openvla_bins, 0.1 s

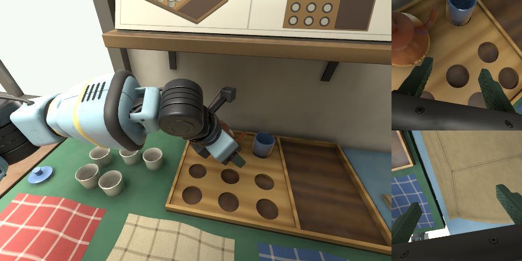R 522 107 154, 0 76 65, 98 13 -15, 110. L 84 53 441, 51 42 75, 51 56 -66, 68. Base. Head 12 40. Camera 1206, 0 -76 -64

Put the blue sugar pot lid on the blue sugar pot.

128 128 128 128 128 128 255 110 129 127 129 126 125 154 128 128 128 128 128
